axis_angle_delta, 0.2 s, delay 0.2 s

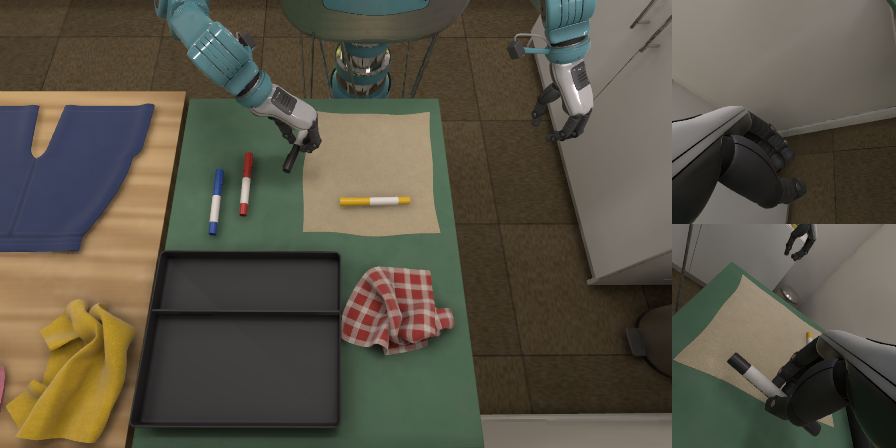R 357 -149 57, 0 0 -100, 32 95 0, 10, tips 15 34 124, 21 59 126, 4 59 125. L 339 330 66, 2 -3 -100, -82 -58 0, 25, tips 15 -27 125, 22 -66 125, 5 -67 126. Base. Camera 795 -90 699, -38 1 -93, 2 100 1

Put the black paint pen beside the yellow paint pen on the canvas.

right position: 3.1 6.2 0.4; rotation: 0.01 0.00 -1.00 28.7; gripper: 0.0; thumb: 0.2 1.6 -0.5; index: -0.1 -1.1 -0.4; middle: 0.0 -0.4 -0.2
left position: 0.0 0.0 0.0; rotation: -0.05 -0.68 0.73 0.1; gripper: 2.5; thumb: 0.0 0.0 0.0; index: 0.0 0.1 0.0; middle: 0.0 0.0 0.0
base: 0.0 0.0 0.0
